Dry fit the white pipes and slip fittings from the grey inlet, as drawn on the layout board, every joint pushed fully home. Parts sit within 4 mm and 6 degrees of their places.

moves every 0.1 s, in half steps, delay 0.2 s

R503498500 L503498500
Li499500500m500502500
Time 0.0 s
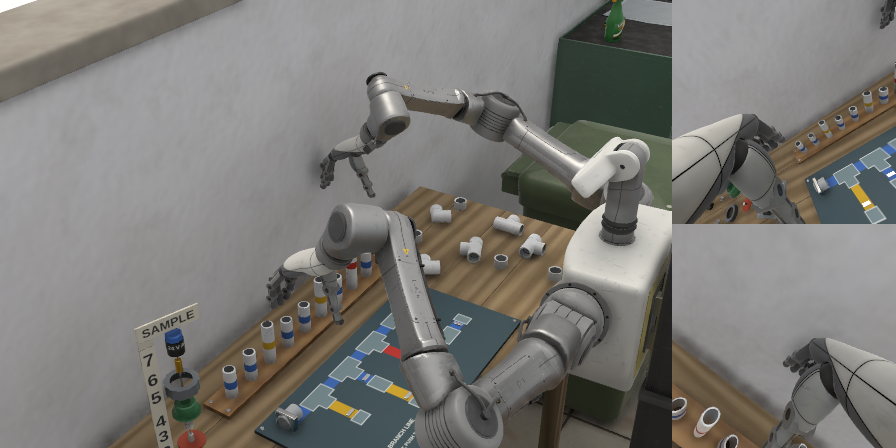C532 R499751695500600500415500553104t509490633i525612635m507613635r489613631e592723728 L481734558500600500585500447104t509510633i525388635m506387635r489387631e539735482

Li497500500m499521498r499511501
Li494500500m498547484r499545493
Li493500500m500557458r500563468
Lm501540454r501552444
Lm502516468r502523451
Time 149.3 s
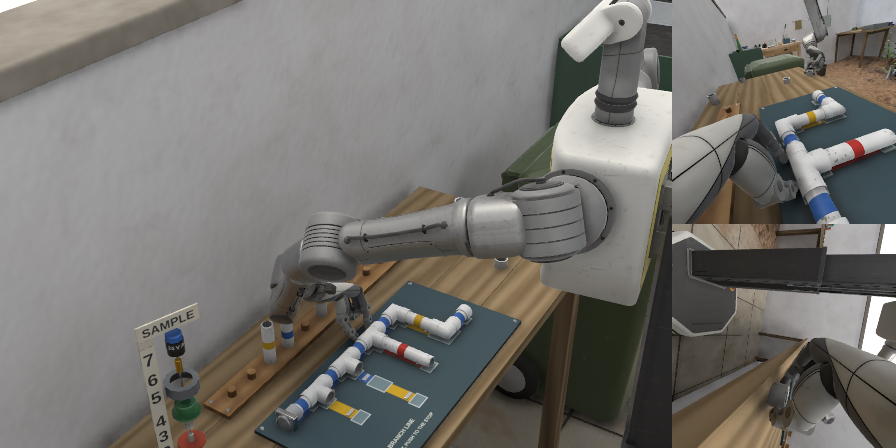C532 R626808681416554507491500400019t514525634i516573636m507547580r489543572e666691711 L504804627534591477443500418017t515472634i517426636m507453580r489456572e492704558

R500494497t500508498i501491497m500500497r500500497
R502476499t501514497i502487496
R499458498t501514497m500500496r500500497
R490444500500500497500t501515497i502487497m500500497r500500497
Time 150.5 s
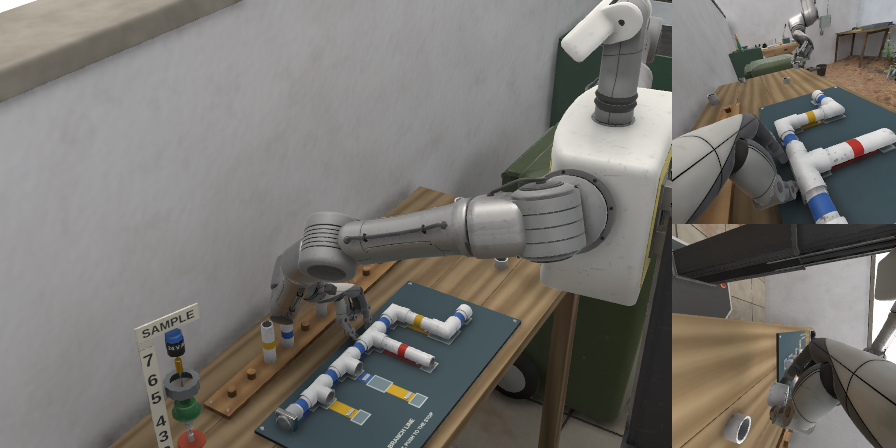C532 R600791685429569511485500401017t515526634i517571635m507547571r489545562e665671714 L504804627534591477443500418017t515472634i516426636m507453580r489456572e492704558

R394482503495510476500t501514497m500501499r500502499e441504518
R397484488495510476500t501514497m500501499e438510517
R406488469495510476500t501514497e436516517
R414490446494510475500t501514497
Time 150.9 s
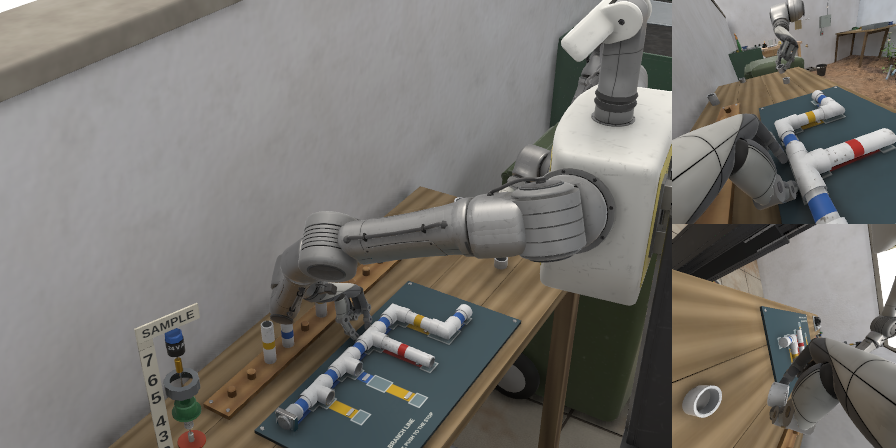C532 R578789688443581513478500403017t515526634i517571635m507548568r489546560e655671717 L504804627534591477443500418017t515472634i516426636m507453580r489456572e492704558

R420492430493510473500t501514497
R424494419493510473500t501514497
R426494415491512474500t501514497
R427496412491512474500t501514497
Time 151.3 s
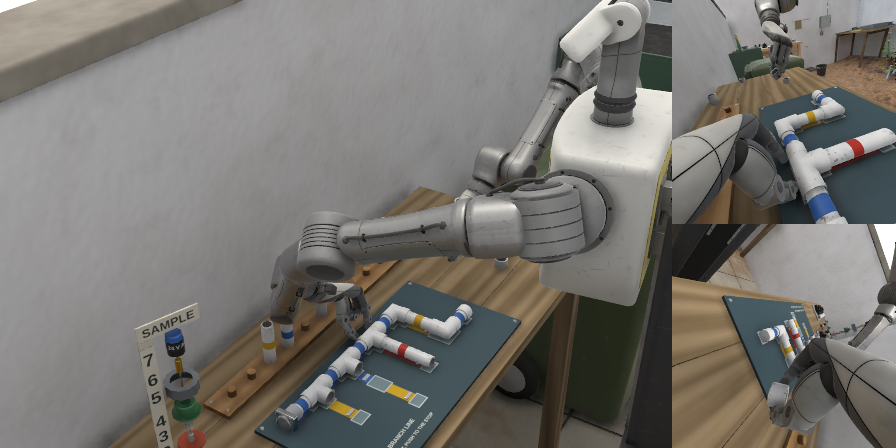C532 R559788676462592512470500404018t515526634i517571635m507549567r489547560e643677720 L504804627534591477443500418017t515472634i516426636m507453580r489456572e492704558

R427496412490510475500t501514497
R431496412490510475500t501514497
R440498410490510475500t501514497e397538483
R460502408491510477500t501514497e410538478
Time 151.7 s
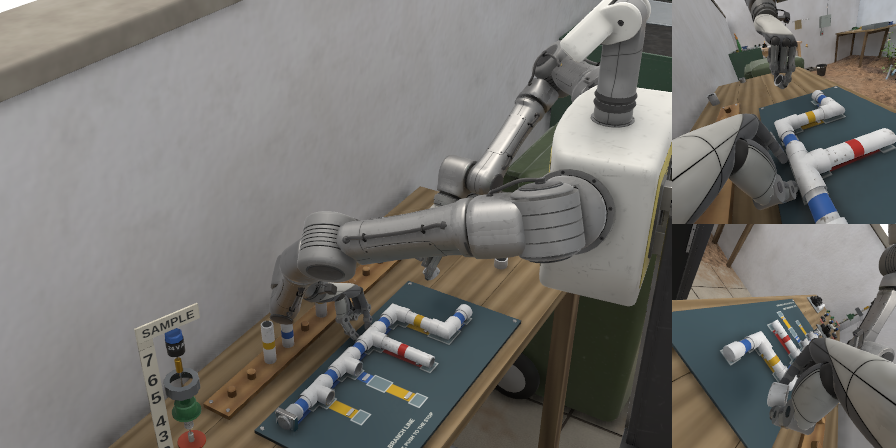C532 R544788658481598508463500407018t515526634i517571635m507549567r489547560e626691719 L504804627534591477443500418017t515472634i516426636m507453580r489456572e492703558

R481504405489510478500t501514497
R503508402489510478500t501514497
R519512397489510478500 L503498498
R527514397488510479500
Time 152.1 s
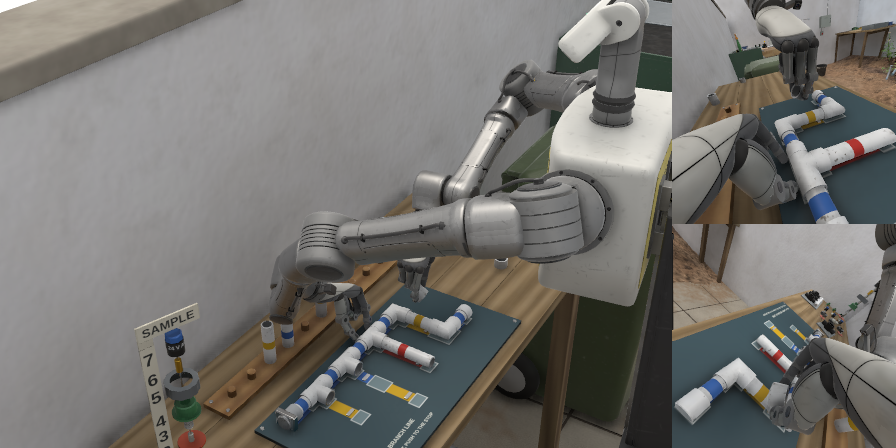C532 R537789638500600501455500410018t515526634i517571635m507549567r489547560e607700715 L504804627534591477443500418017t515472634i516426636m507453580r489456572e492703558

R528514396488510479500
R530514395488508479500
R529514397486508481500
R529516400487510482500
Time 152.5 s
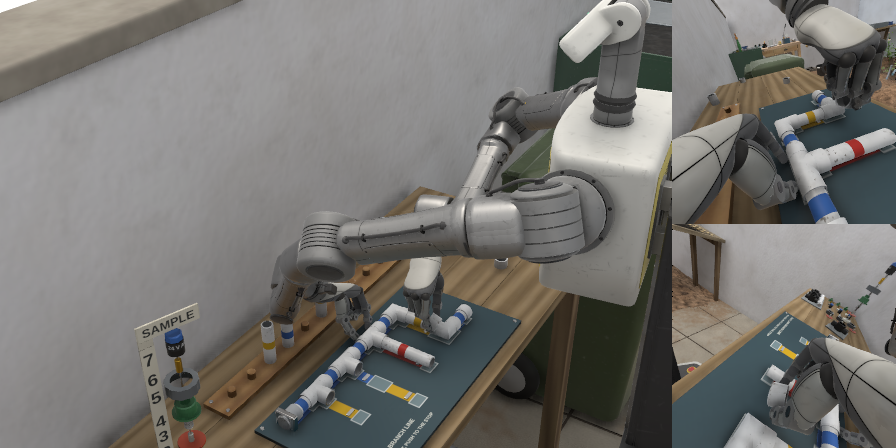C532 R544792612518598490449501414018t515526634i517571635m507549567r489547560e599717705 L504804627534591477443500418017t515472634i516426636m507453580r489456572e492703558

R526518410488510484500
R514520441492506489500
R502524476495502494500
R495526496
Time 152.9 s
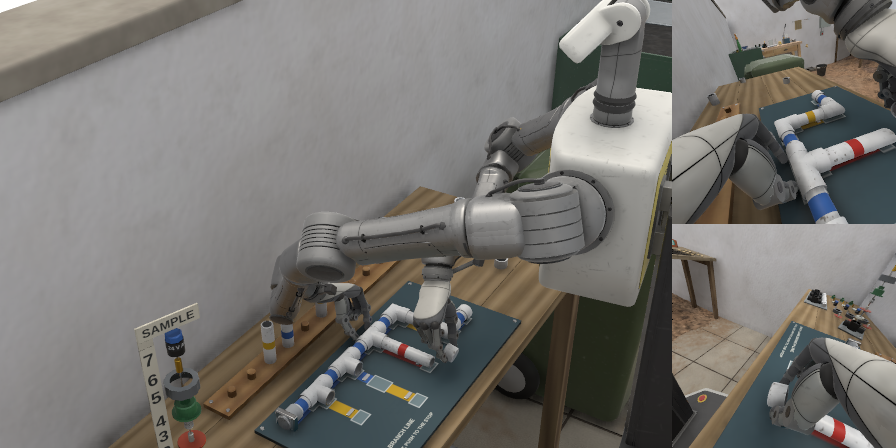C532 R549796595528594481444500417018t515526634i517571635m507549567r489547560e597728697 L504804627534591477443500418017t515472634i516426636m507453580r489456572e492703558

R491526504
R489524508
R487518509
R484512512
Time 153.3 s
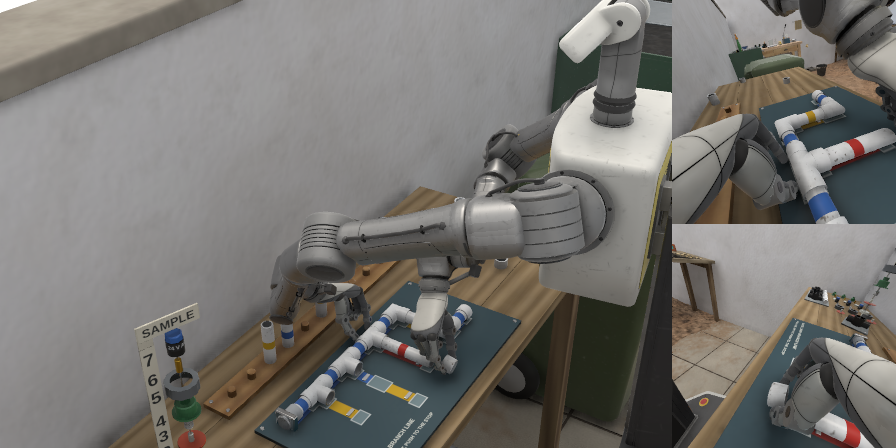C532 R548802594530593480443500417018t515526634i517571635m507549567r489547560e595731694 L504804627534591477443500418017t515472634i516426636m507453580r489456572e492704558

R484508512
R489502508
hold
hold
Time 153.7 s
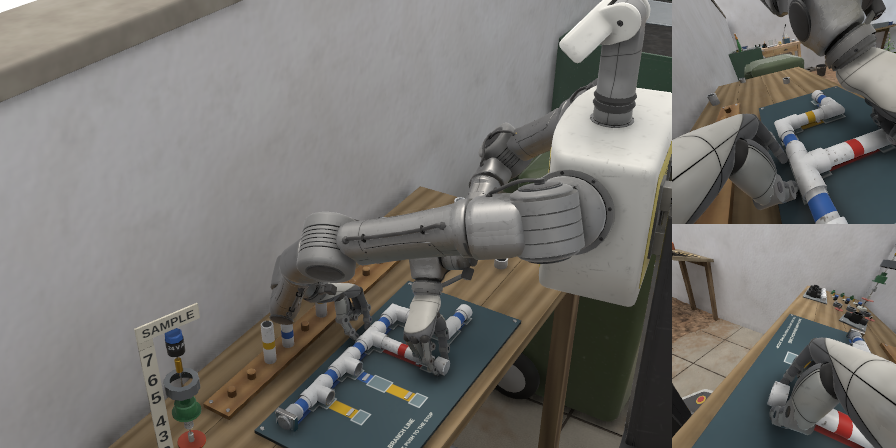C532 R544804597530593480443500417018t515526634i517571635m507549567r489547560e593729694 L504804627534591477443500418017t515472634i516426636m507453580r489456572e492704558

hold
hold
hold
R503500498
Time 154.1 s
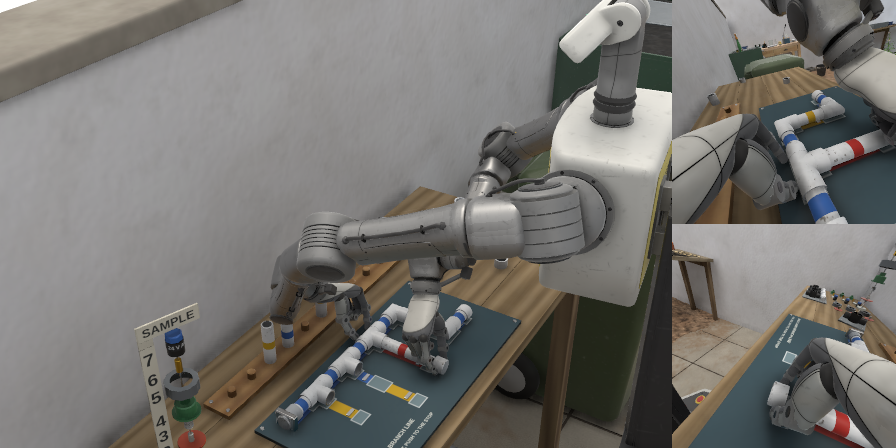C532 R544804597530593480443500418018t515526634i517571635m507549567r489547560e593729694 L504804627534591477443500418017t515472634i516426636m507453580r489456572e492704558

hold
hold
hold
R498502501498502497500 L503498498
R494502505495504494500
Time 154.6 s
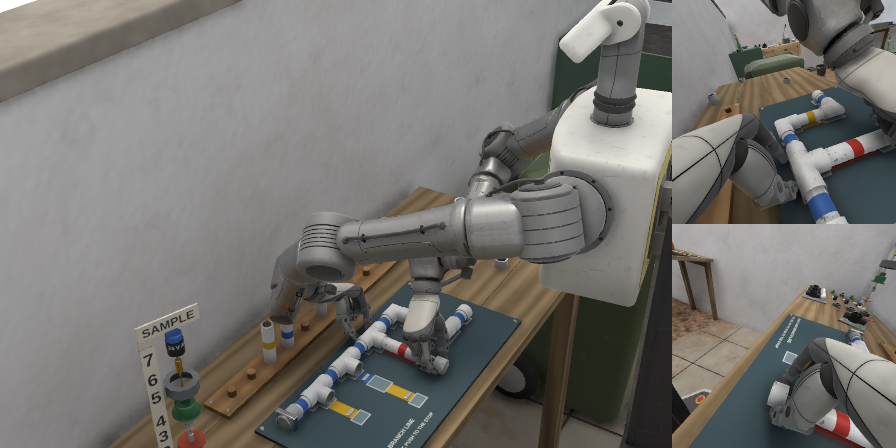C532 R544804597530593480443500418017t515526634i517571635m507549567r489547560e593729694 L504804627534591477443500418017t515472634i516426636m507453580r489456572e492704558

R490502507495502494500 L502498496
R489500508498502497500
R489500508
R490498507500500500500
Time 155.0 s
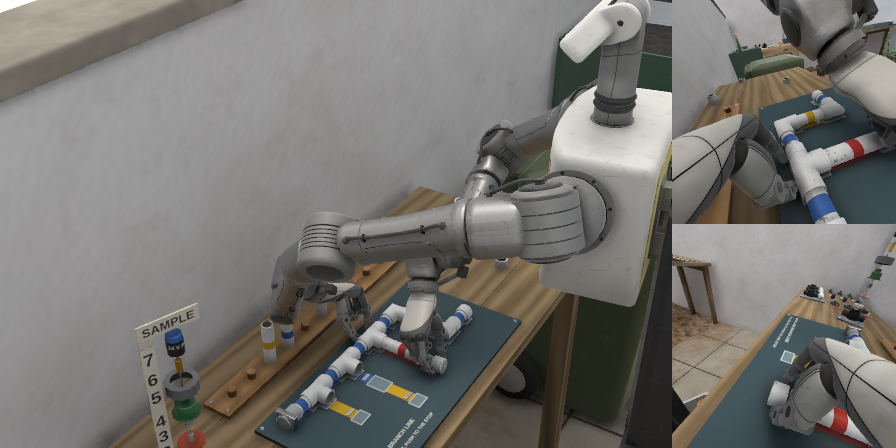C532 R543805598533592477442500418017t515526634i517571635m507549567r489547560e591728695 L504804627534591477443500418017t515472634i516426636m507453580r489456572e492703558

R490498507
R491500509
R491500509
R493498507
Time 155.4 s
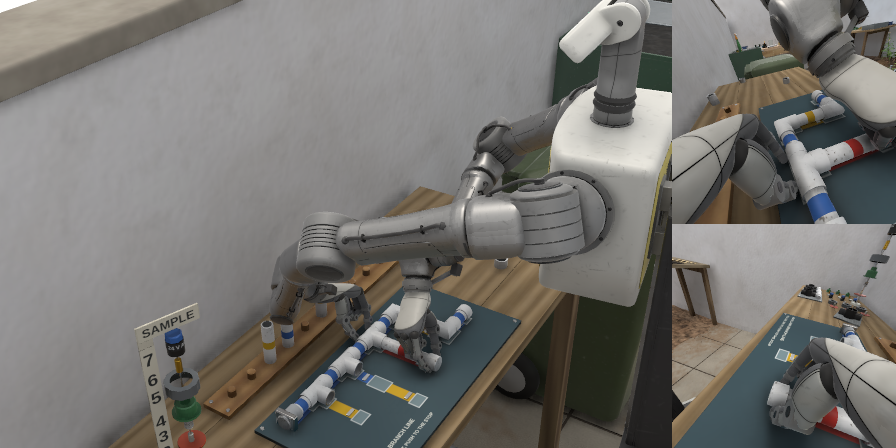C532 R540805600533591476442500419017t515526634i517571635m507549567r489547560e590726695 L504804627534591477443500418017t515472634i516426636m507453580r489456572e492703558

hold
L502498499
L500498500
L497498502
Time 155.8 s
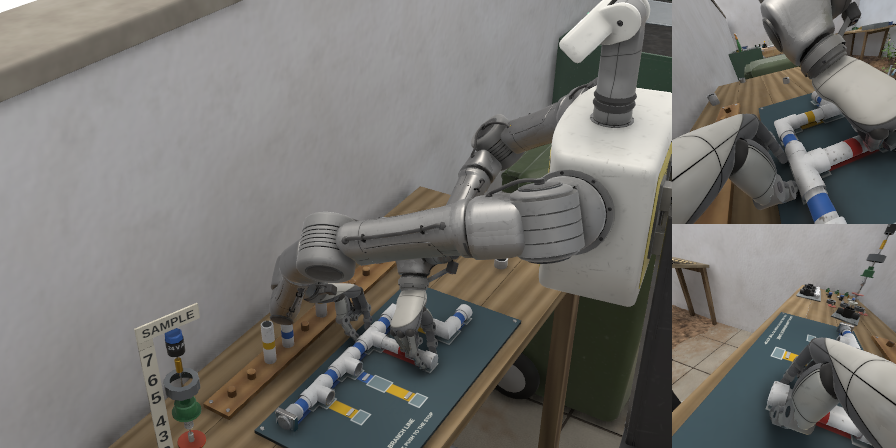C532 R539805602533591476442500419017t515526634i517571635m507549567r489547560e589725696 L504804627534591477443500418017t515472634i516426636m507453580r489456572e492703558

hold
hold
hold
R502498499501500502500t501507499i500493499 L496480501t499503500i500497499
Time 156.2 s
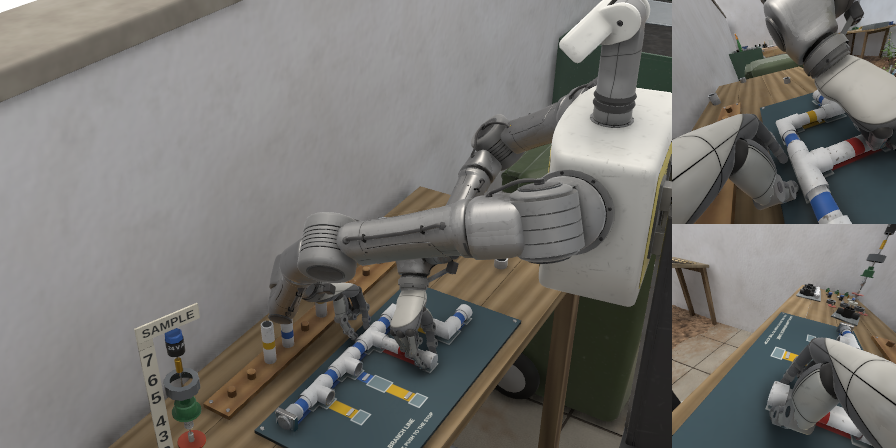C532 R539805602533591476442500419017t515526634i517571635m507549567r489547560e589725696 L504804628534591477443500418017t515472634i516426636m507453580r489456572e492704559

R502498499504500505500t500501500i500499500 L489462505t499506500i500494499
Rt500499500i500501500 L484450509501500502500t498509500i500490500
L482446506504498505500
Rt500499500i500501500 L476444500508494511500
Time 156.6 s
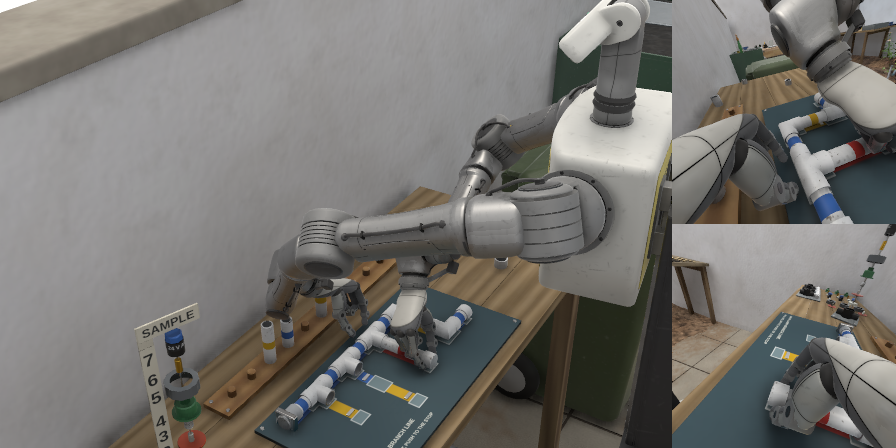C532 R539804602532592477442500419018t514526634i516572636m507549567r489547560e589725696 L502800629533591477443500418021t514475634i516424635m507453580r489456572e491701559

R502500496t500499500 L473450493513492518500
Rt499495500i500505500m500500501 L466458487515492524500
R502496496t499493500i500509500m500499506r500498505 L462466485517490527500
R502480499t499495500 L458476483518488529500
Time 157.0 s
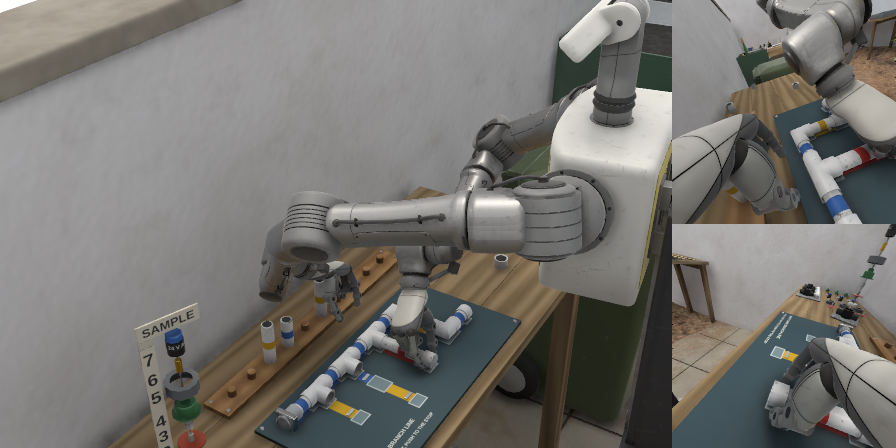C532 R539805602531592477442500419021t514524634i517573636m507549567r489547560e590725696 L496789629524596485447500415031t513482634i516416635m507453580r489456572e484686551

R502462499t500499500m500500506r500499506 L456486483517490527500
R500452503m500500506r500499506 L452492485515490528500
R493450510m500500506r500499505 L451496486514488529500
R478460531m500499504r500499504e478450521 L449498485515490531500
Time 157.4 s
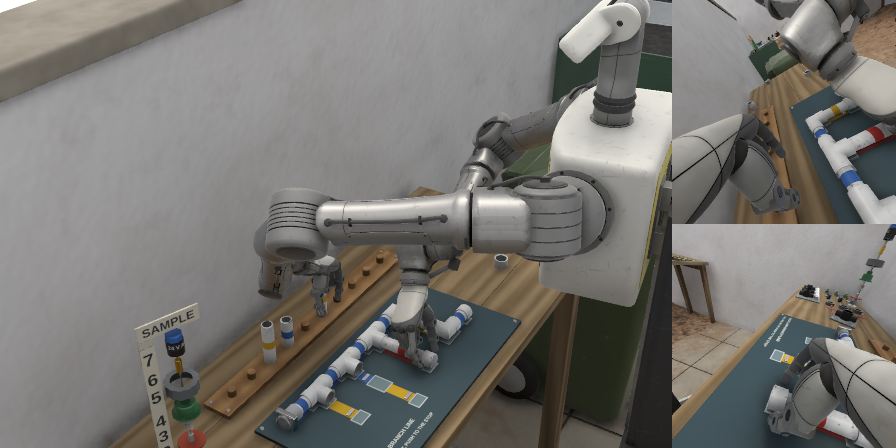C532 R539801602531592478442500419030t513518634i517582636m507548574r489545565e590724697 L486785627507600497453500412031t513482634i516416635m507453580r489456572e480681541

R464472553499498498500e472442520 L451500484515490531500
R452484570m500500501 L452500485514490529500
R445488577 L456500487512490526500
R444490580499500498500 L465500489509492523500
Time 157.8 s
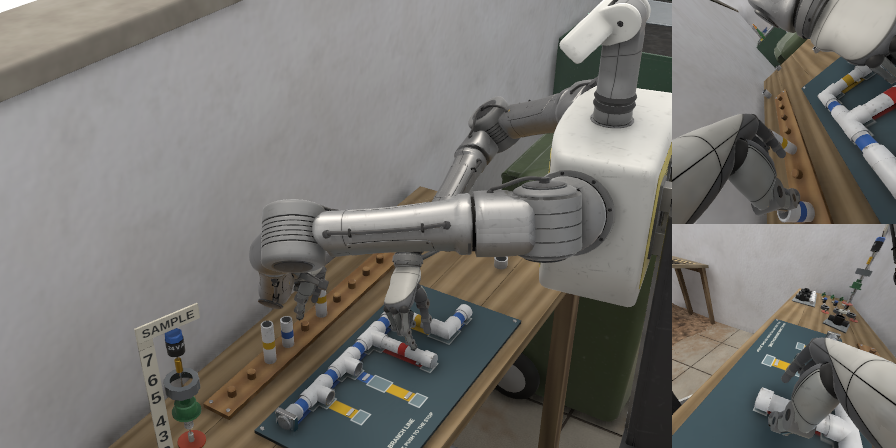C532 R534793609531592478442500418029t513519634i517582636m507547580r489544571e587714701 L474784625484598507460500408031t513482634i516416635m507453580r489456572e479681531

R446490579 L473500493507494520500
R448490575500498497500 L486500495504496512500
R453492568 L498498497
R461492558
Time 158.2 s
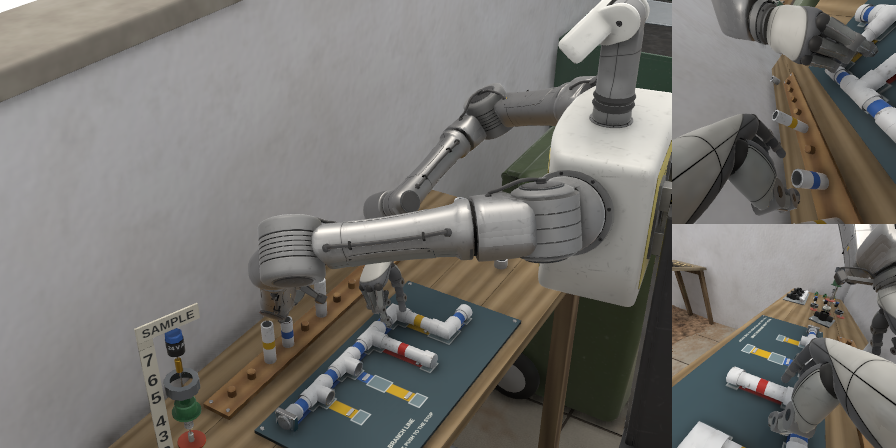C532 R520790628532592477442500418029t513519634i517582636m507547580r489544571e584708703 L464785623466593513466500406031t513482634i516416636m507453580r489456572e478684525

R470494547500500500500
R483496525
R497498507
R502498499
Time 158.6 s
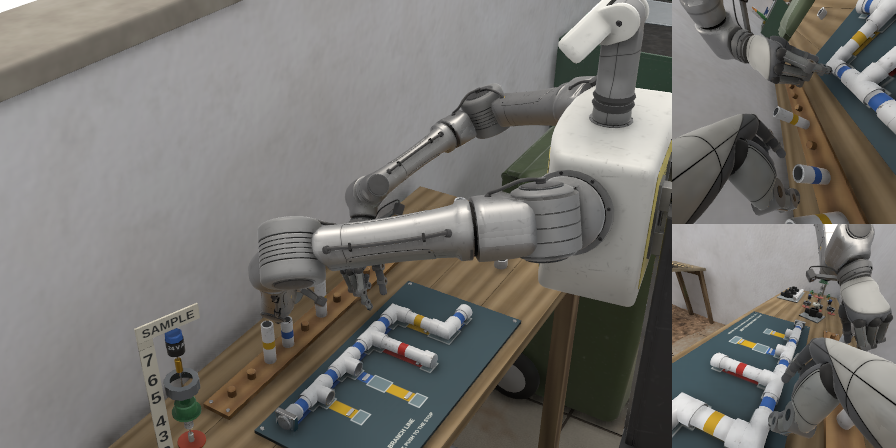C532 R512789639533591476443500418029t513519634i517582636m507547580r489544571e582708702 L464785622465593513466500406031t513482634i516416636m507453580r489456572e478684525

hold
hold
Rt500502500i499497500 L501514502t500497500i500502500
Rt501505500i500494500 L501530502t501494500i500505500
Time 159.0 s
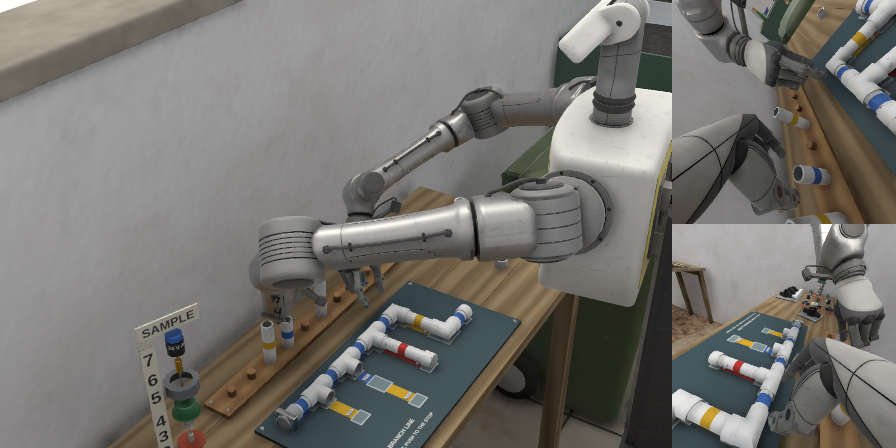C532 R512789640533591477443500418029t513519634i517582636m507547580r489544571e582708702 L464785622465593513466500406031t513482634i516416636m507453580r489456572e478684525

Rt501505500i500493500 L502544499i500505500
Rt501505500i500494500 L502548499t501496500i500505500
Rt501504500 L503544498t500497500i500505500
Rt500502500i500496499 L503530498t500497500i500506500
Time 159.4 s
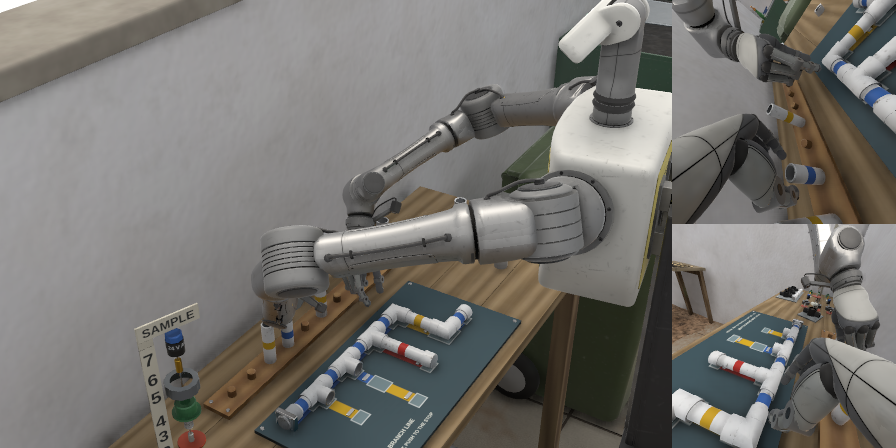C532 R512789640533591477443500418023t514523634i516577636m507547580r489544571e582708702 L464791623465593513466500406025t514477634i516420636m507453580r489456572e480690526

Rt500502500i500499499 L503516498t501497500i500506500
Lt501496500i500506500
Lt501496500i500506500
Li500506500
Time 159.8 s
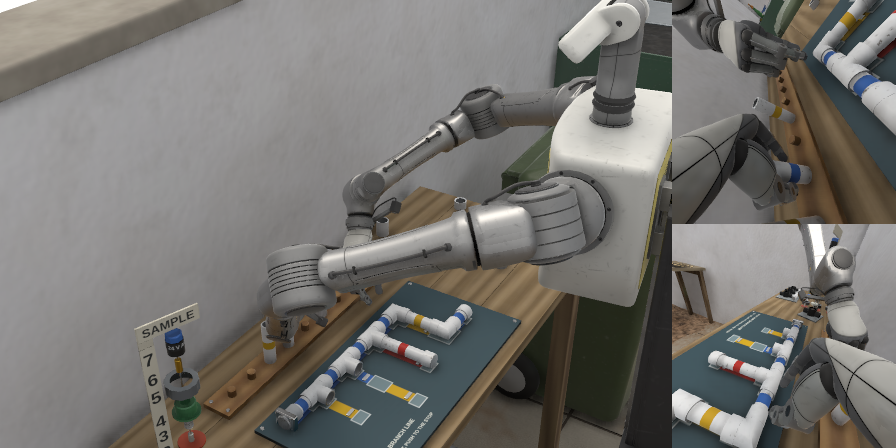C532 R512789640533591477443500418017t515527634i517572635m507547580r489544571e582708702 L464798623465593513466500406018t515474634i516426636m507453579r489456572e481697526

Lt500501500i501506500
Lt500499500i500502500
Lt501493499i501507498m499500500r500500499
L503498498t501487497i501511496m500500497r500500497
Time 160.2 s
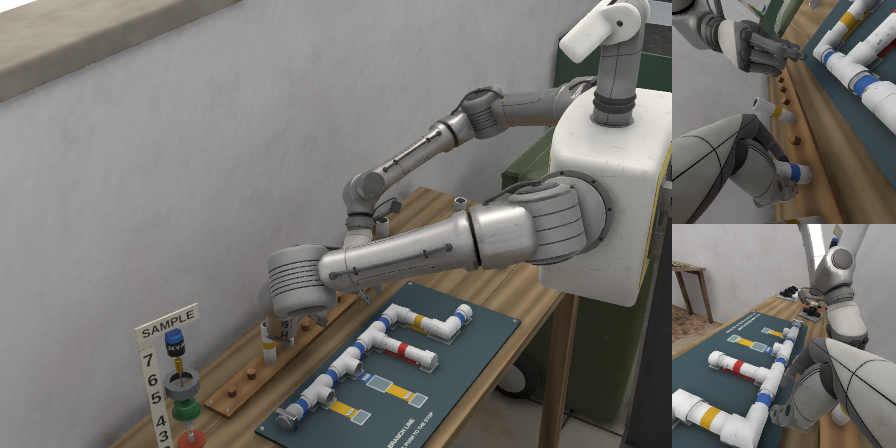C532 R512789640533591477443500418017t515527634i517573635m507547580r489544571e582708702 L464798623465593513466500406014t515473634i517432636m507453579r489456572e481697525

L503482498t501484496i502514495r500500497
L503462498t501487496i502511496m500500497r500500497
L515444489499502498500t500492498i501507498m500500497r500500497
L529440479498504494500t500494499i501506499m500500497r500500497
L547446469496506491500t501493499i501507498m500500497r500500497
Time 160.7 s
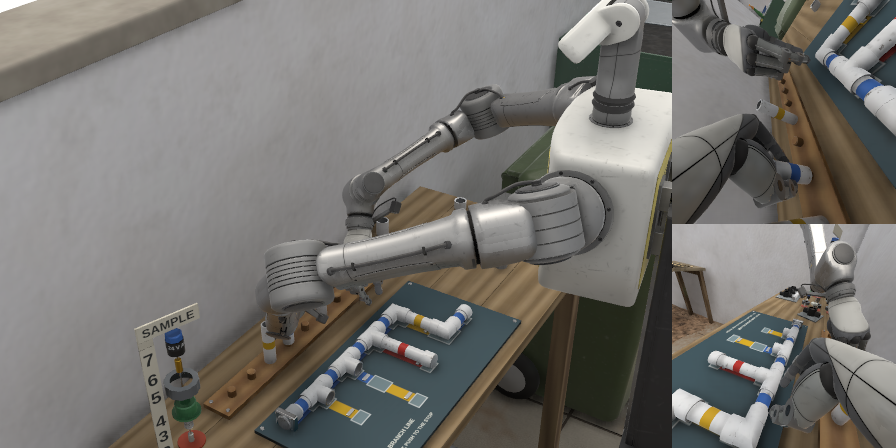C532 R511789640533591477443500418017t515527634i517573635m507547580r489544571e582708702 L464794623465593513466500406011t515471634i517433635m507453576r489456568e480694525

L560456457495508489500t500491498i501509497m500500497r500499497
L571466448494508485500t501490498i501510497m500500497r500499497
L579478443492510481500t501488497i502511497m500500497r500499497
L584490439492510481500t501486496i502512496m500499497
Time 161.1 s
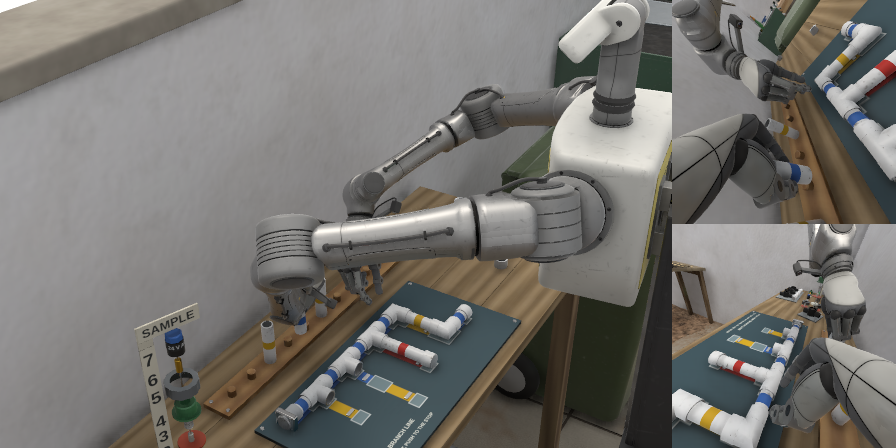C532 R512789640533591477443500418017t515527634i517573635m507547580r489544571e582708702 L473783616470595512462500407012t515471634i517433635m507453572r489456564e478680521

R499498496 L584500439492510481500t501485496i502514495r500499498
R488502479e475502483 L584512442492512481500t501486496m500499498
R475504459e460506472 L582522443490512483500t501486497r499499499
R461506439e448514459 L581530441490512483500t501486497
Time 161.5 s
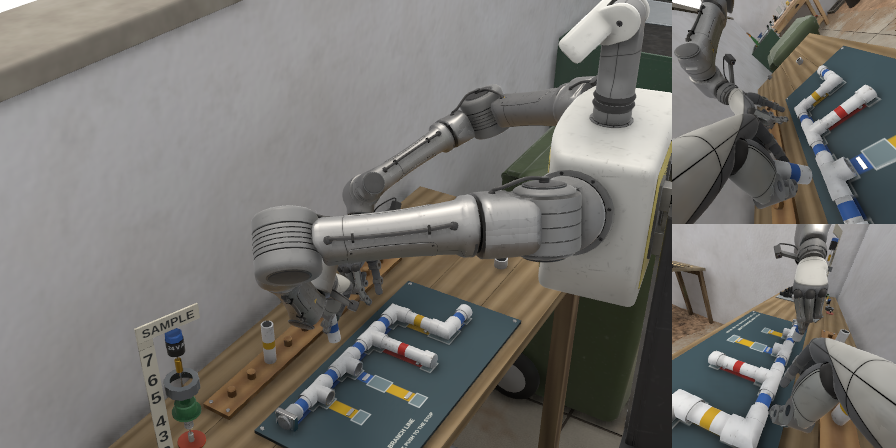C532 R511789640533591477443500418017t515527634i517573635m507547580r489544571e582708701 L491781604483598508456500410012t515470634i517433635m507452569r489455561e478674514

R451508425e439518446 L582532443490510483500t501486497
R446508418 L582534443491510484500t501487497i502511497
R444508415 L579534448491510484500t501489497i502509497
R445510417501500502500 L559536462491508487500t501493499i501505499
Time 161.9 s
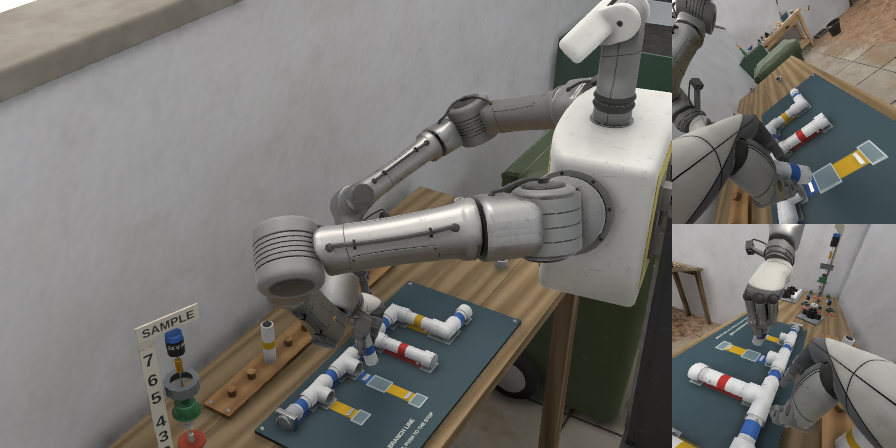C532 R503791628534591477443500418017t515527634i517573635m507547580r489544571e572710694 L509787592496600502449500414012t515471634i517434635m507452568r488454560e478677511

R448512421 L532534479494506492500t501493498i501506498m500500501r500500501
R463522443e458518432 L498530504496504495500t500494499
R480534465e474520447 L474526522i500507498m500500502
R493542487e488524459 L462522530r501501501
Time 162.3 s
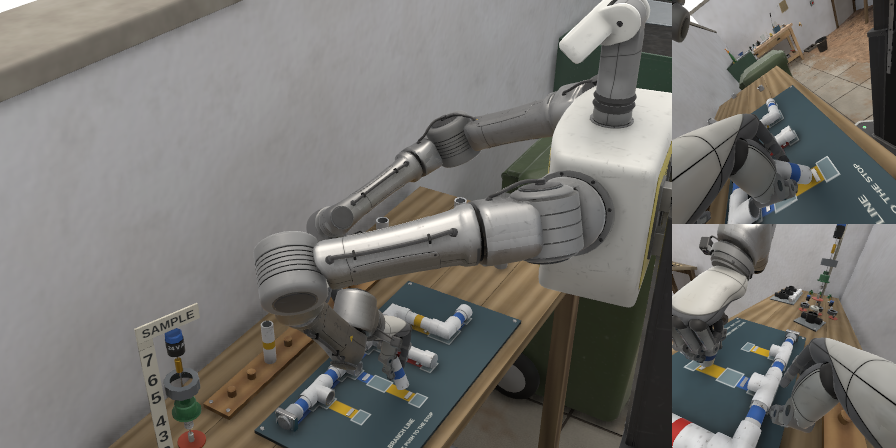C532 R491794610534591477443501418017t515527634i517573635m507547580r489544571e559714678 L522795583505600497444500417013t515471634i517432636m507452568r488454560e479684510

R503542498 L461520531t501492498i501508498
R507528500 L466524527499500498500t501490498i501509498m500500499
R509514496 L474524522496500495500t501489497i502511497r500499499
R508504497 L483516515491500487500t501488497i502512496e504522529
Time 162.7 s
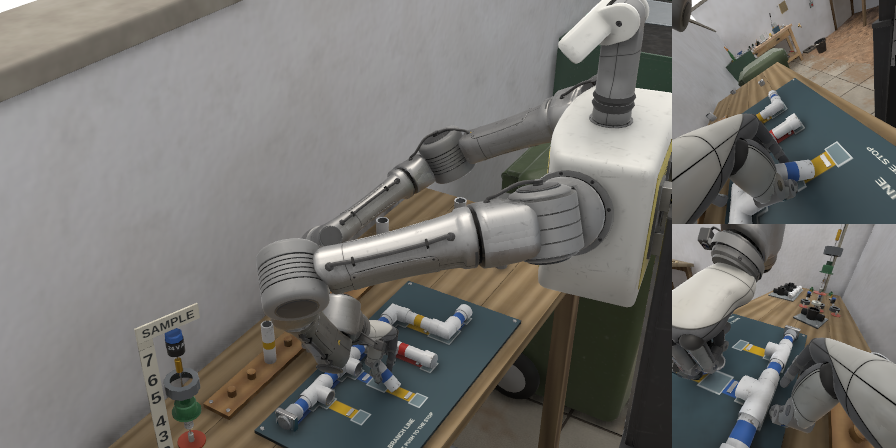C532 R488802605534591477443500418017t515527634i517573635m507547580r489544571e556719669 L514800588506600496443500418013t515471634i517433635m507452569r489455562e479688514

L490506507487500482500t501487497i502514496
L498500504489500488500t501488497i501512496
L501498502t501493498i501507498m500500499r500500499
Lt501494499i501506499m500500501r499500500
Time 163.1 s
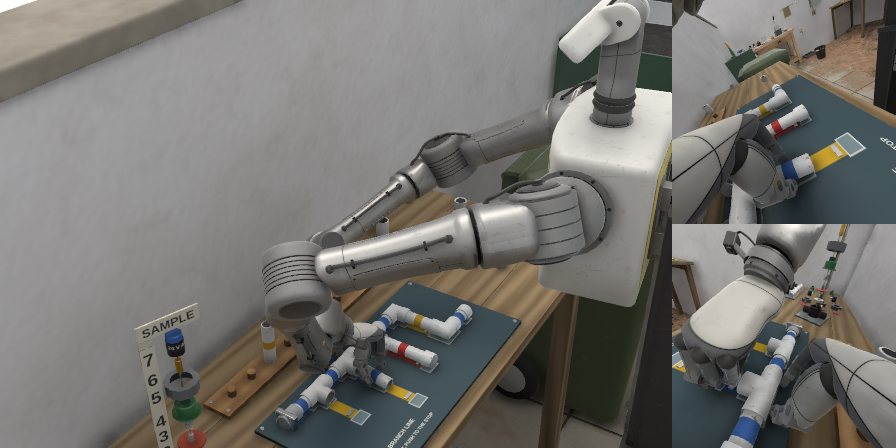C532 R489804605534591477443500418017t515527634i517573635m507547580r489544571e556720669 L510804591516598490443501418012t515470634i517433635m507452568r489454561e480692519

Lr500500501
hold
Li501507498m500500501r500501501
hold
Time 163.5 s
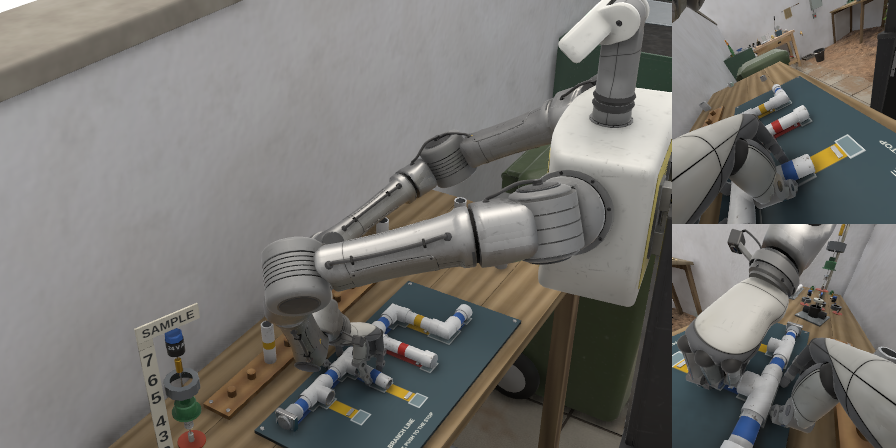C532 R489804605533591477443500418017t515527634i517573635m507547580r489544571e557720669 L510804591517598488443500418013t515471634i517432636m507452569r489454561e480692521

hold
R504496502
L502498503
hold
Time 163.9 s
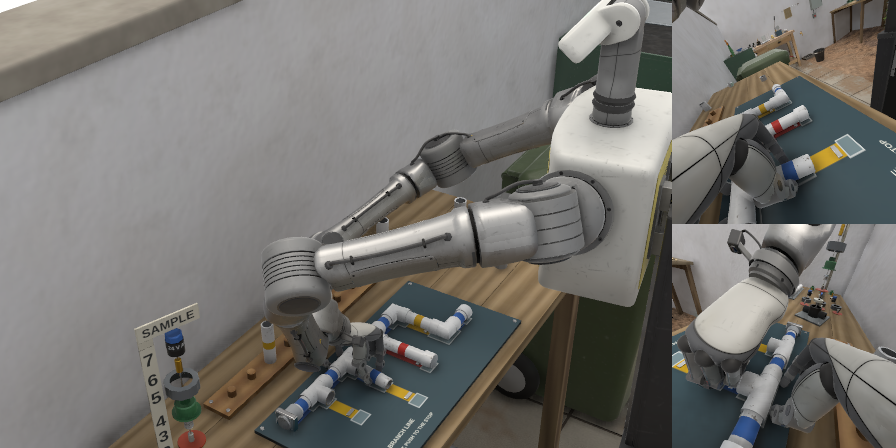C532 R489804605534591477443500418017t515527634i517573635m507547580r489544571e557720669 L510804591517598488443500418013t515471634i517433636m507452570r489455562e480692521

R504496499
hold
hold
L500498503500496500500
